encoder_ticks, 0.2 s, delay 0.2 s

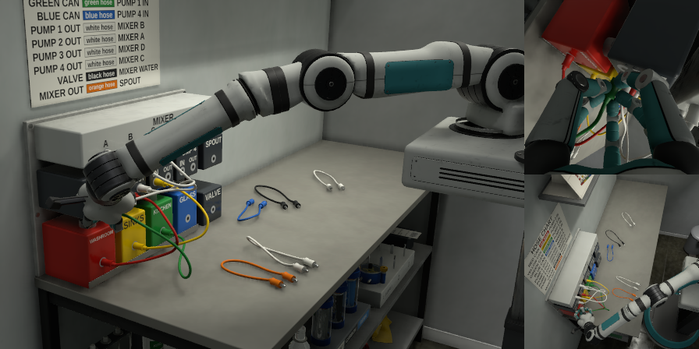R joints -44 84 35 119 -73 -17, 738 362 191, 60 -58 -55, -27 -79 55, 14, tips 0 -14 143, 19 -8 146, 8 11 143, -9 15 144, -16 -6 145. Torso joints 878. Base. Camera -118 1256 641, 46 -84 -29, -87 -49 3
1549,3004,2445,3401,1220,1858,14,0,-14,143,19,-8,146,8,11,143,-9,15,144,-16,-6,145,878,0,0,2048

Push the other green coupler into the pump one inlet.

1555,3032,2393,3406,1213,1833,13,0,-15,144,13,-5,144,8,11,143,-8,11,144,-13,-4,143,878,0,0,2048
